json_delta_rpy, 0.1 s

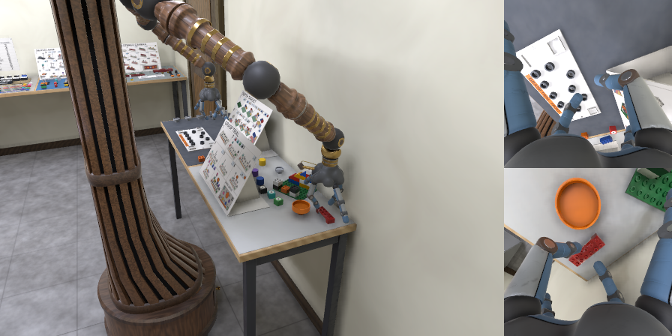R 639 -484 63, 0 4 -100, 100 0 0, 41, tips 0 -30 178, 145 0 158, 0 30 179, -145 0 158. L 484 551 119, 0 0 -100, 92 38 0, 40, tips 0 30 179, 146 0 157, 0 -30 178, -146 0 157. Base. Camera -114 -1546 864, 34 82 -45, 92 -38 0

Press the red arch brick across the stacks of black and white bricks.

{"right": {"position": {"x": 2.4, "y": -3.5, "z": 0.0}, "rotation": {"roll": -0.4, "pitch": 0.0, "yaw": -1.0}}}
